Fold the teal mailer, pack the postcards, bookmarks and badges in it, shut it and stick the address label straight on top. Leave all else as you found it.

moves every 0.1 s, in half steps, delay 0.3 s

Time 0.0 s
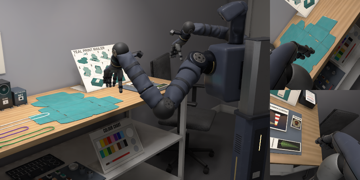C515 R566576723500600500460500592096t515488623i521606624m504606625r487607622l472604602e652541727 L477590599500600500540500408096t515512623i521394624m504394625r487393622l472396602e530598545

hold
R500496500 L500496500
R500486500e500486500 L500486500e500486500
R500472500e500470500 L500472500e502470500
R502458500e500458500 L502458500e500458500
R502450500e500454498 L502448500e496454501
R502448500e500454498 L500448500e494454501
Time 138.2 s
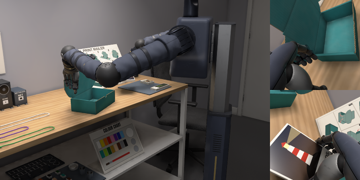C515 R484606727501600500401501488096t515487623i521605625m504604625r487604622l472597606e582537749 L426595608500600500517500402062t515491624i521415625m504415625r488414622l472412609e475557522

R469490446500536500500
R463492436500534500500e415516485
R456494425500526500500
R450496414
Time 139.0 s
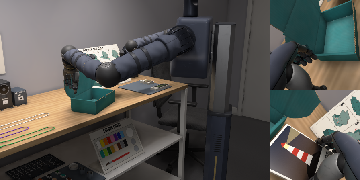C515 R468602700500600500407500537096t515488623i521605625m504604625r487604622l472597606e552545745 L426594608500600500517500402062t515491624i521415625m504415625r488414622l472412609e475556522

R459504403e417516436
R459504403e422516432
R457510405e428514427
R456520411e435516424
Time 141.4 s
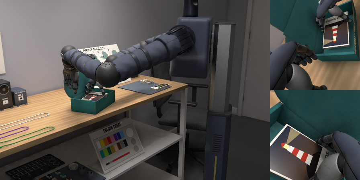C515 R444619656500600500407500537096t515488623i521605625m504604625r487604622l472597606e515559713 L426595608500600500517500402062t515491624i521415625m504415625r488414622l472412609e475556522

R502522500
R502516500
R500508500t499529505m501496500
hold
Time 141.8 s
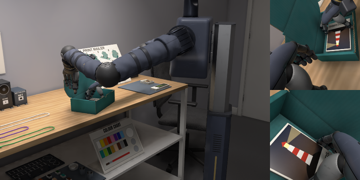C515 R444627656500600500407500537096t516487623i520605624m503604625r487603622l472597606e515563711 L426594608500600500517500402062t515491624i521415625m504415625r488414622l472412609e475556522

hold
R498500500500500500500
hold
Rt498530505i501484504r500494501
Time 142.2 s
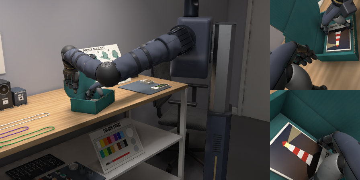C515 R444628656500600500407500537096t516487623i520605624m504604625r487603622l472597606e516564711 L426594608500600500517500402062t515491624i521415625m504415625r488414622l472412609e475556522

hold
R500500500
hold
hold
hold
R500500500500500500500
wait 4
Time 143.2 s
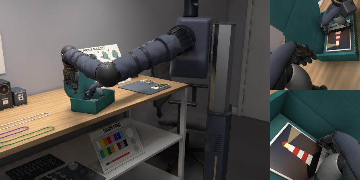C515 R443628656499600499407500537096t515487623i521605625m504604625r487603622l472597606e516564711 L426594608500600500517500402062t515491624i521415625m504415625r488414622l472412609e475556522

Rt499516504i500491502m500498500r500497501l500501500
Rt500501500i500499500m500499500r500499500
Rt500499500i500501500m500501500r500501500
Rt500498499i500503499m500503500r500503500l500502499
Rt500497498i500504498m500504499r500504499l500503498
Rt500498499
Ri500501499m500504499l500502499
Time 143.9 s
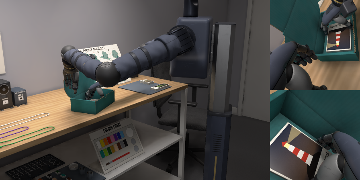C515 R443628656499600499407500537096t515485622i521606624m504605625r487604622l472598606e516564711 L426594608500600500517500402062t515491624i521415625m504415625r488414622l472412609e475556522

Rt501499500l500501500
Rt500499500m500504500
hold
R500496500t500498499m500504499
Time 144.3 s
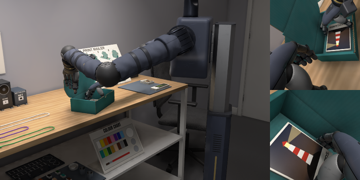C515 R443628656500600499407500537096t515484621i521609622m504607624r487608621l472601604e516564711 L426594608500600500517500402062t515491624i521415625m504415625r488414622l472412609e475556522

R502492500
R502476500502500500500t500497499
R502450500
R506420499t499496498
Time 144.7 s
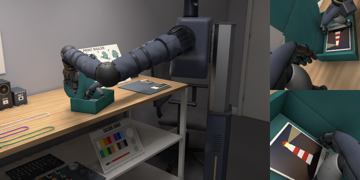C515 R443628656500600499407500537096t515485622i521608622m504609624r487608621l472601604e516564711 L426594608500600500517500402062t515491624i521415625m504415625r488414622l472412609e475556522

R518394498t500495498e493448521
R531400520
R541438563t500495498
R548476603t500502500m500499500r500501500l500505497
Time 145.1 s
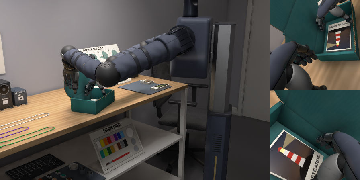C515 R444615656499600500407499537096t515485622i521608622m504610624r487608621l472601604e515560713 L426595608500600500517500402062t515491624i521415625m504415625r488414622l472412609e475556522

R550490620t500504501m500498500e588480589
R554494622r500501500e598478584
R558496617500500498500t500502501l500502498e605478575
R559498613e610474566
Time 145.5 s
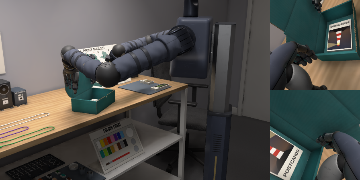C515 R453603671499600500407499537096t515482620i521608622m504611623r487608621l472603603e522552725 L426594608500600500517500402062t515491624i521415625m504415625r488414622l472412609e475556522

R561498613l499502499
R570500606500502500500l499504498
R584502590500506500500
R598504574500512498500l500501499
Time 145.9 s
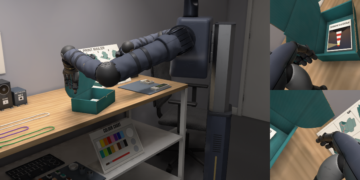C515 R465602696500600500407500537096t515485621i521608622m504609623r487609621l473604602e545547741 L426595608500600500517500402062t515491624i521415625m504415625r488414622l472412609e475556522

R609504562500514498500
R614504558500516500500l500501499
R616504555500516500500l499503498
R616506557500516500500
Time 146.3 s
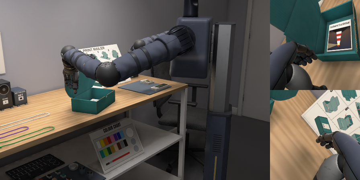C515 R484603714500600500409500542096t515485622i521608622m504609623r487609621l472605601e570542749 L426594608500600500517500402062t515491624i521415625m504415625r488414622l472412609e475556522

R615506560500518498500
R613506562500518498500l499503498
R611504564500516500500e612444447
R613504560500516500500e607448438
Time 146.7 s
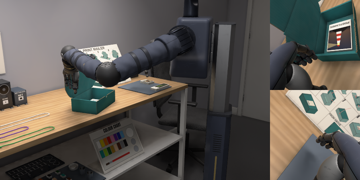C515 R509604726499600500415499553096t515485622i521608622m504609623r487609621l472605602e597533747 L426594608500600500517500402062t515491624i521415625m504415625r488414622l472412609e475556522

R615504549500516500500e596448431
R599504533500512498500
R552502515500506498500
hold
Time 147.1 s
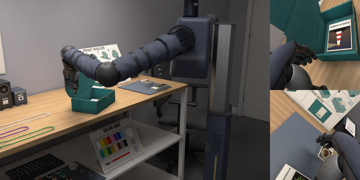C515 R533605739499600500422499563096t515485622i521608622m504609623r487609621l472606601e621521736 L426595608500600500517500402062t515491624i521415625m504415625r488414622l472412609e475556522

hold
hold
hold
hold
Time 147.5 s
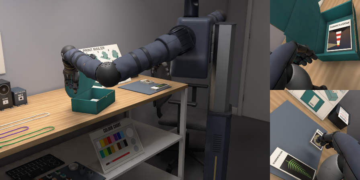C515 R543605742500600500425500566096t515485622i521608622m504609623r487609621l472606601e631515728 L426594608500600500517500402062t515491624i521415625m504415625r488414622l472412609e475556522

R502498502
hold
hold
hold
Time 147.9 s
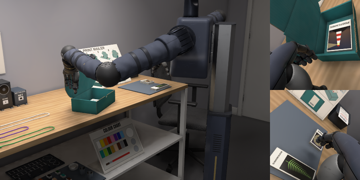C515 R543605742500600500425500566096t515485622i521608622m504609623r487609621l472606601e630515728 L426594608500600500517500402062t515491624i521415625m504415625r488414622l472412609e475556522

hold
R499508494t500507503i500494503m500493502r500492501l500493504
R497514490t500512503i500490503m500489502r500488501l500490506
R494518489i500489502m500489501r500489501l500490505
R494518489t500507501i500490501m500488501r500487500l501490504
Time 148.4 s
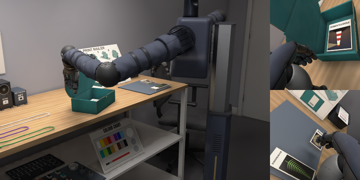C515 R543605742500600500425500566096t515485622i521608622m504609623r487609621l472606601e631514728 L426594608500600500517500402062t515491624i521415625m504415625r488414622l472412609e475556522

R496518488t500511500i500488500m500488500r500488500l501492503
R497516490t500511500i500490500m500489500r500495500
R497518492t500505500i500498500m500500499r500499500l500499500
R497520494i500499500m500498500r500498500l500499500
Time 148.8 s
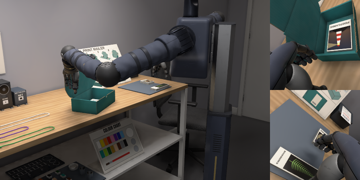C515 R542609740500600500425500566085t515497625i521596625m504596625r487595622l472594607e629517730 L426594608500600500517500402062t515491624i521415625m504415625r488414622l472412609e475556522

R500520498t500502500i500498500
R500520500t500513500i500492500m500494500
R500520500t499500500i501500500m500499500
R502522498t500509500i500495500m500497500
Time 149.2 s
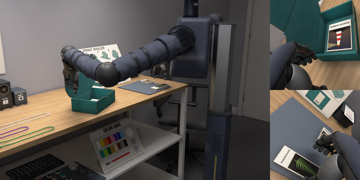C515 R542612739500600500425500566068t515505625i521589626m504589625r487589622l473589609e627520732 L426594608500600500517500402062t515491624i521415625m504415625r488414622l472412609e475556522

R500520500t500496499i500502500m500501500
R500522500
R500532500
R500540500
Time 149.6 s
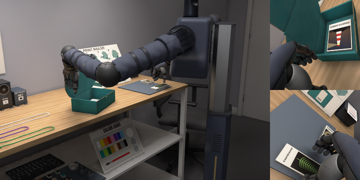C515 R542617738500600500425500566059t515510625i521584626m504585625r487586622l473588609e625522734 L426594608500600500517500402062t515491624i521415625m504415625r488414622l472412609e475556522

R500536500
R500526500
R500514500
hold
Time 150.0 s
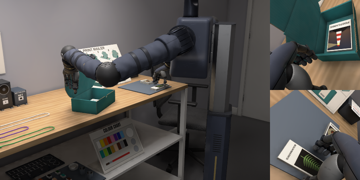C515 R542624738500600500425500566062t515508624i521585626m504586625r487586622l473588609e621525737 L426594608500600500517500402062t515491624i521415625m504415625r488414622l472412609e475556522

hold
hold
hold
hold
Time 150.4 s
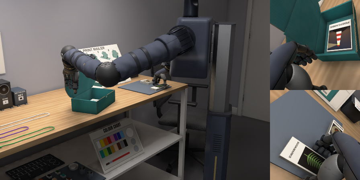C515 R542627738500600500425500566062t515508624i521585626m504586625r487586622l473588609e619526738 L426594608500600500517500402062t515491624i521415625m504415625r488414622l472412609e475556522

Rt500509500i500493499m500492500r500492500l500491500
Rt500513500i500489500m500488500r500488500l500488500
Rt500512500i500488500m500488500r500488500l500489500
Rt500501500i500499500m500501500r500496500l500497500
Rt501510498i500497499m500501499
Rt501521496i500493499m500499499r500498499
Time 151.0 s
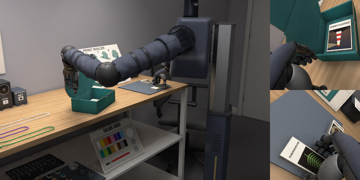C515 R542627738500600500425500566050t515515624i521579625m504580625r487579622l473580609e619526738 L426594608500600500517500402062t515491624i521415625m504415625r488414622l472412609e475556522

Rt501524495i500489498m500495499
Rt501521496
R500500500t500523495i500485498m500492499l500498500
hold
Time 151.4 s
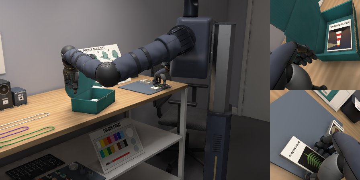C515 R542627738500600500425500566046t516517624i521578625m504579625r487577622l473577609e619526738 L426594608500600500517500402062t515491624i521415625m504415625r488414622l472412609e475556522

Rr501496500
hold
hold
hold
R500498500
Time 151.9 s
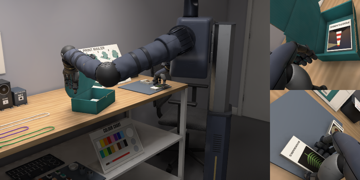C515 R542627738500600500425500566045t516518624i521578625m504578625r487577622l473575609e619526738 L426594608500600500517500402062t515491624i521415625m504415625r488414622l472412609e475556522

R500494500
R500482500
R500466500
R496444503
R491418509e539470471
R468420502500496500500
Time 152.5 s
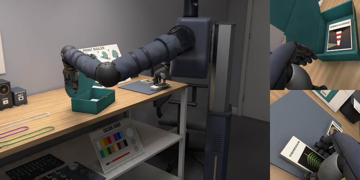C515 R542625738500600500425500566045t516518624i521577625m504577625r488577622l473575609e620525738 L426594608500600500517500402062t515491624i521415625m504415625r488414622l472412609e475556522

R433448483500490500500
R406476464500486500500
R399488455500486500500
R402490448500486500500
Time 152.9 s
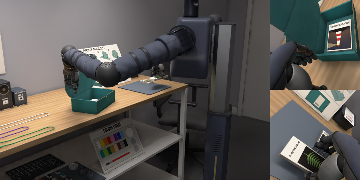C515 R537610739500600500423500564045t516518624i521577625m504577625r488577622l473575609e626520733 L426594608500600500517500402062t515491624i521415625m504415625r488414622l472412609e475556522

R406488444500484500500
R404488446500484502500
R401488453500484502500
R398488457500484500500
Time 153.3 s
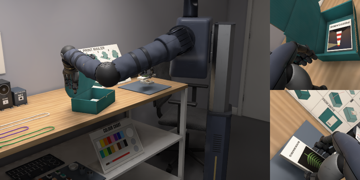C515 R516607729501600500417500556045t516518624i521577625m504577625r488577622l473575609e609528743 L426595608500600500517500402062t515491624i521415625m504415625r488414622l472412609e475556522

R398490457500486500500e390524510
R399490457500486500500e391518502
R398488457500484502500
R406490448500486502500
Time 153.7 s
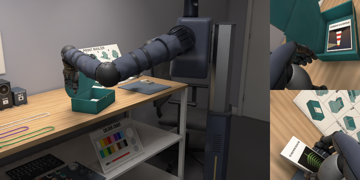C515 R498605720500600500412500547045t516518624i521577625m504577625r488577622l473575609e587537749 L426594608500600500517500402062t515491624i521415625m504415625r488414622l472412609e475556522

R417492434500490502500
R429494419
R442498409
R449500402e399518455
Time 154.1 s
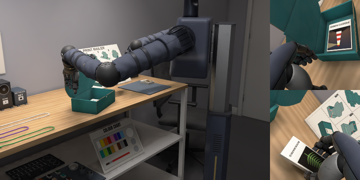C515 R474603709500600500407500536045t516518624i521577625m504577625r488577622l473575609e565541748 L426594608500600500517500402062t515491624i521415625m504415625r488414622l472412609e475556522

R452500399e403512450
R452500399e406512442
R456504399e411514435
R458506397
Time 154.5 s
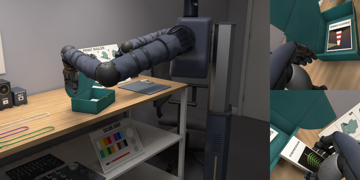C515 R461603689500600500406500535045t516518624i521577625m504577625r488577622l473575609e543545741 L426594608500600500517500402062t515491624i521415625m504415625r488414622l472412609e475556522

R460508396
R460510398t499524495r500496499
R457518401e436516416
R464516424e453510432
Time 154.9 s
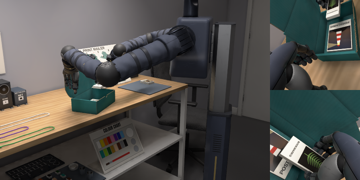C515 R452604668500600500406500535045t516518624i521577625m504577625r488577622l473575609e524548728 L426595608500600500517500402062t515491624i521415625m504415625r488414622l472412609e475556522

R483508462
hold
hold
hold
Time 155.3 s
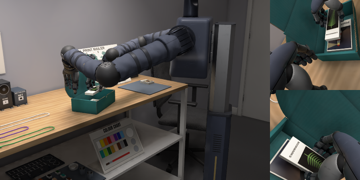C515 R444607649500600500406500535045t515518624i521577625m504577625r487577622l473575609e510552711 L426595608500600500517500402062t515491624i521415625m504415625r488414622l472412609e475556522

hold
hold
R498500500
hold
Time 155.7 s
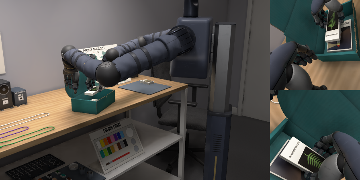C515 R444607650500600500406500535045t515517624i521577625m504577625r487577622l473575609e510552710 L426594608500600500517500402062t515491624i521415625m504415625r488414622l472412609e475556522

hold
hold
hold
R498524500
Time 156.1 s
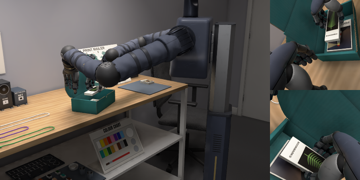C515 R444607650500600500406500535045t515517624i521577625m504577625r487577622l473575609e510552710 L426594608500600500517500402062t515491624i521415625m504415625r488414622l472412609e475556522

R496550501t501524494m501494498
R496562501
R496558501
R500548500500500500500e503518492
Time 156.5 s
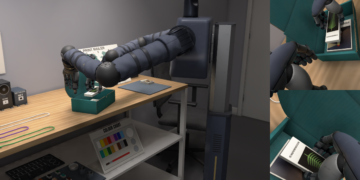C515 R443610650500600500406500535045t515517624i521577625m504577625r487577622l473575609e510553710 L426594608500600500517500402062t515491624i521415625m504415625r488414622l472412609e475556522

R502536502
R500522500
R500516500
R500506500
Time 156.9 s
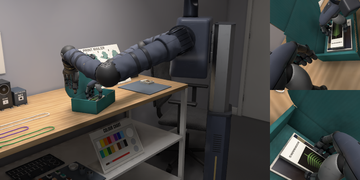C515 R443622650500600500406500535045t515518624i521577625m505577625r487577622l473575609e511559708 L426594608500600500517500402062t515491624i521415625m504415625r488414622l472412609e475556522

hold
hold
Rt502524495i499487498
hold
hold
